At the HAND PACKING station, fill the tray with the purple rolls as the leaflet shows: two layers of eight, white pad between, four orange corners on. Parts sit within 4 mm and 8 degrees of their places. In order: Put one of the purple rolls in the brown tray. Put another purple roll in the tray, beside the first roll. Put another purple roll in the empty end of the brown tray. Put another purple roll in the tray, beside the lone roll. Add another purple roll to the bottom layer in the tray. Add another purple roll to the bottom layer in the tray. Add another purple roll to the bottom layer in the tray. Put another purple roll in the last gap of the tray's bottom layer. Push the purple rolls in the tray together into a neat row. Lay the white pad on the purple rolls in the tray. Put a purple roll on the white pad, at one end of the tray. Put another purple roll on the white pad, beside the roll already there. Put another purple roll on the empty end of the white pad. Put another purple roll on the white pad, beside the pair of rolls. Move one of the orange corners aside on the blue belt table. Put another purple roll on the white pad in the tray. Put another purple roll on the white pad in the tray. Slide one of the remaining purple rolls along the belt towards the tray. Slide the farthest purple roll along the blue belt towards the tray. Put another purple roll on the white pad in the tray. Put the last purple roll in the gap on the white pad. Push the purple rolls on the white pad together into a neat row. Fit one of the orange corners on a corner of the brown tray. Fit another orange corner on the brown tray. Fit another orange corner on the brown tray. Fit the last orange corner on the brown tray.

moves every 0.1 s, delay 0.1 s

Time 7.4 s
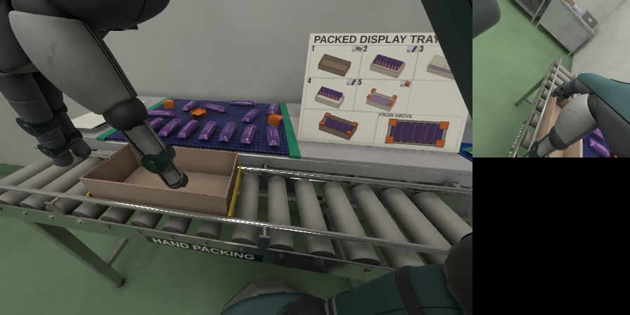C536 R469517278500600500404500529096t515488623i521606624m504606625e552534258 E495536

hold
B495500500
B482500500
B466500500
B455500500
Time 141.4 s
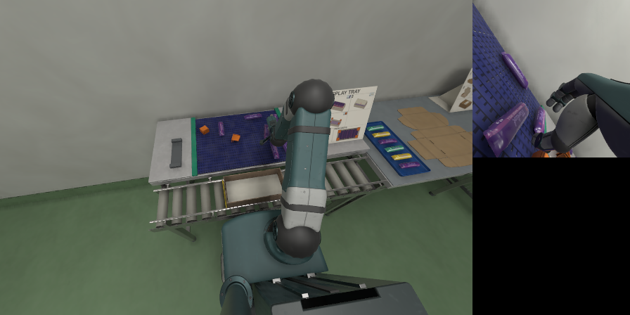C556 R550668425526582552482452586050t515514624i521579625m504580625e541558336 E493556

R492520499500499500500
R485514500499497500500
R479507502495496500500
R474504504491495501500
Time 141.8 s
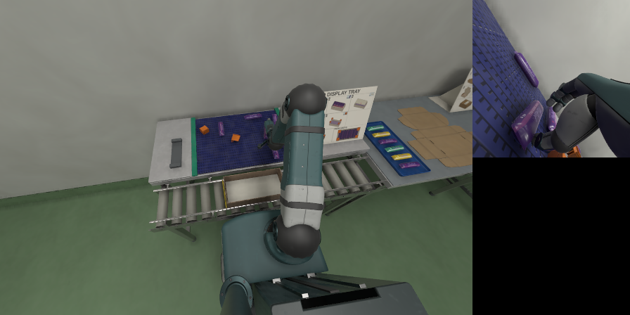C556 R546676425524582552480452585050t515514624i521579625m504580625e540563340 E493556

R473502508487495501500
R474502512485495500500
R475502515485496500500
R476502517485496500500
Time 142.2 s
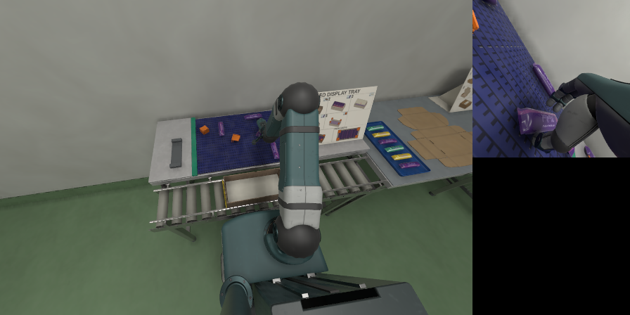C556 R536678428521590538474468591050t515514624i521579625m504580625e535562339 E493556

R480502518485497500500
R485502517487498500500
R497502511490500500500
R508501504492501500500
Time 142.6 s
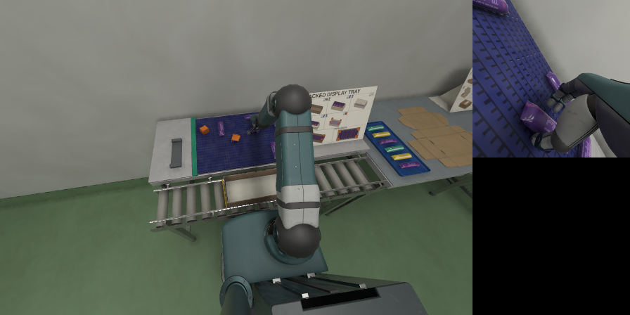C556 R527679435519596518470488595050t515514624i521579625m504580625e532565341 E493556

R513500501493502500500
R513500501494502500500
R508501500
hold
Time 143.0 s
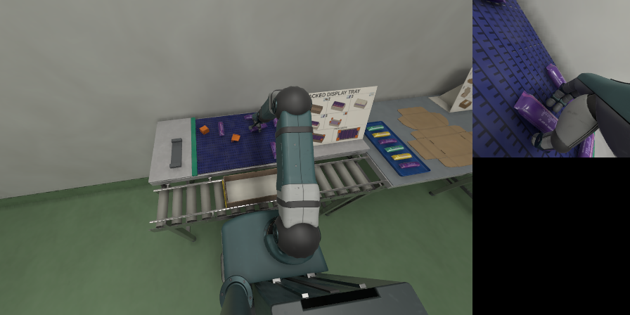C556 R532679436520598507472499596050t515514624i521579625m504580625e534566342 E493556

R500500500500500500500
hold
Rt500506500i500495500m500495500
R500499500501496497500
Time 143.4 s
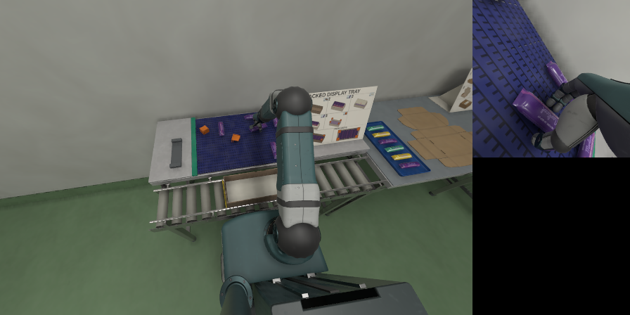C556 R532680436520598506472500596050t515514624i521579625m504580625e534567342 E493556

R498499499502492494500i500495500m500495500
R497500499502491494500t500504500i500495500m500495500
R498501499502493494500i500495500m500495500
R499501500501496497500t500503500i500496500m500495500
